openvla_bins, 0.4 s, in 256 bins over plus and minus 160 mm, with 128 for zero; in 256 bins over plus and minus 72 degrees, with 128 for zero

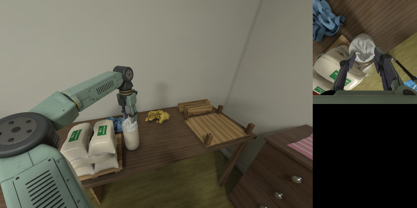R -152 77 618, 0 88 48, 91 20 -37, 50. Base. Camera 598, 0 -88 -48

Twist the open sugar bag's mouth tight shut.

128 128 128 128 58 89 106 128 128 128
